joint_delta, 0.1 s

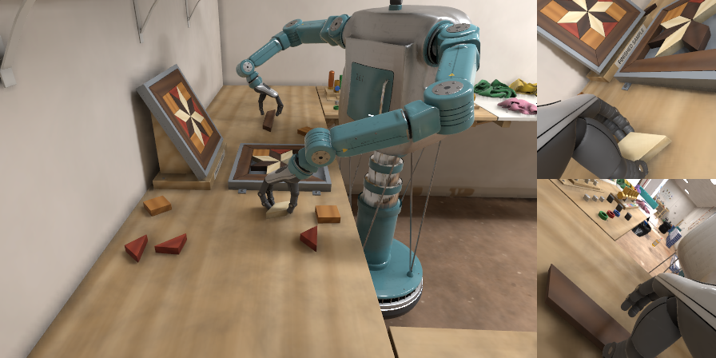R joints 42 87 -62 94 108 -93 -145, 253 -493 45, 0 0 -100, -85 53 0, 52, tips 15 13 125, 21 80 125, 4 81 126. L joints 78 41 -92 75 99 -37 -32, 574 195 20, 0 0 -100, -57 82 0, 39, tips 15 -18 124, 21 -72 126, 4 -73 126. Torso joints 298. Base. Camera 959 889 519, -40 -79 -47, -89 45 0

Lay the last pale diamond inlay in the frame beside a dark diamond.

R500500500500500500500499t500500500i500500500m500499500 L500500500500500500500484t500497500i500502500m500501500 B500500500
